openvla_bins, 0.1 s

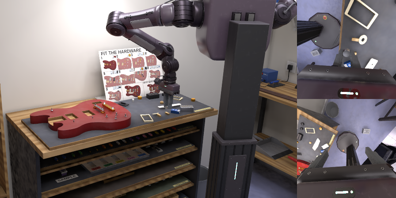R 495 -338 1909, -6 95 32, 94 16 -29, 110. L 98 33 1877, -4 94 33, -62 -28 73, 21. Base. Camera 714, 5 -94 -32

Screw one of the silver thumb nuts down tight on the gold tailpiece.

128 128 128 128 128 128 255 118 118 124 129 110 123 0 128 128 128
